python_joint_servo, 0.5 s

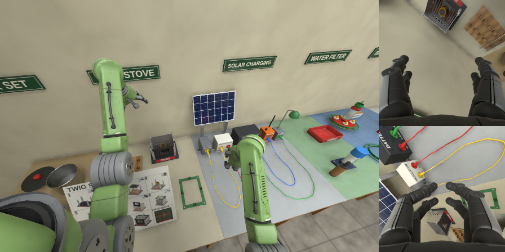R joints -10 -22 72 74 42 -122 -123, 544 -116 220, 41 8 -91, -91 9 -41, 15, tips 18 -16 146, 18 16 146, -18 15 147, -18 -16 147. L joints 20 19 79 39 55 -141 4, 616 393 422, 43 16 -89, -79 53 -29, 126, tips 18 74 147, 18 -74 147, -18 -74 147, -18 74 147. Torso joints 823. Base. Camera 119 15 816, 73 13 -68, 18 -98 0
right.servo_j([-0.174, -0.391, 1.254, 1.294, 0.740, -2.133, -2.155])
right.gripper.move(0.015)
right.move_thumb(0.018, -0.016, 0.146)
right.move_index(0.018, 0.016, 0.146)
right.move_middle(-0.018, 0.015, 0.147)
right.move_ring(-0.018, -0.016, 0.147)
left.servo_j([0.353, 0.329, 1.386, 0.673, 0.955, -2.459, 0.068])
left.gripper.move(0.126)
left.move_thumb(0.018, 0.074, 0.147)
left.move_index(0.018, -0.074, 0.147)
left.move_middle(-0.018, -0.074, 0.147)
left.move_ring(-0.018, 0.074, 0.147)
torso.move(0.823)
base.move(0.000, 0.000, 0.000)

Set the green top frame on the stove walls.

right.servo_j([-0.177, -0.388, 1.253, 1.293, 0.736, -2.133, -2.153])
right.gripper.move(0.016)
right.move_thumb(0.018, -0.015, 0.146)
right.move_middle(-0.018, 0.016, 0.147)
left.servo_j([0.355, 0.336, 1.381, 0.667, 0.956, -2.458, 0.066])
base.move(0.001, -0.010, -0.112)
